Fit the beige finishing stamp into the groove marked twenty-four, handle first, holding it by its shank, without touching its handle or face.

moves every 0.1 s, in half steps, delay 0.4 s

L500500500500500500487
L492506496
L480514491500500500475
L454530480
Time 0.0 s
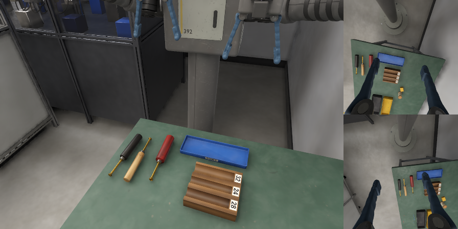C538 R486568435500600500596500471124e409519462 L554575403500600500596500471124e633537399

L427546469500500500462
L406560462
L394568457500502500487
L388574456
L385576458498502501486
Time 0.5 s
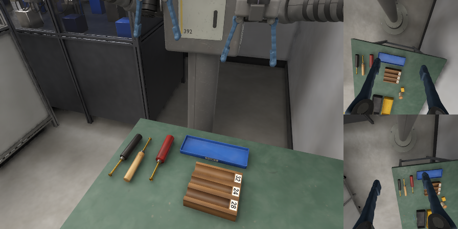C538 R486568435500600500596500471124e409519462 L549578401500600500596500471095e627539396

L383580462e396548473
L384580467497500502487e396552478
L384582470
L385584474497502502487
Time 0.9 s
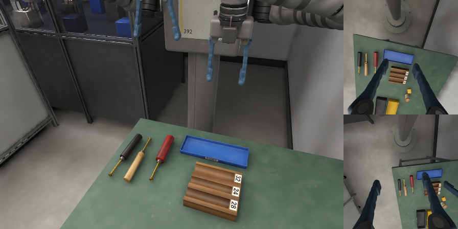C538 R486568435500600500596500471124e409519462 L534588395501600501596499471073e614543390

L385586481
L385586487500502503487
L387588493e395558509
L386590498e396560517
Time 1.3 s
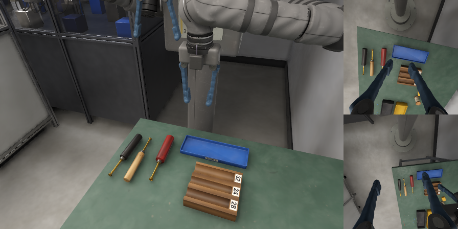C538 R486568435500600500596500471124e409519462 L514602388501600501595499470048e596550386

L390590506e396560524
L395588512e401556530
L412576514
L434558514497502502500
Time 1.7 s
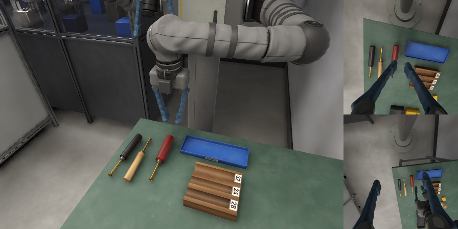C538 R486568435500600500596500471124e409519462 L495616386501600501595499469022e577558386

L459536510
hold
hold
L497502500
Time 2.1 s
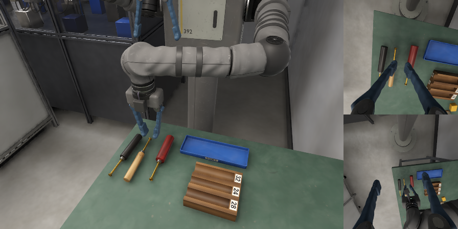C538 R486568435500600500596500471124e409519462 L477631387501600501595499469022e559568390

hold
hold
hold
L500510500500498500494
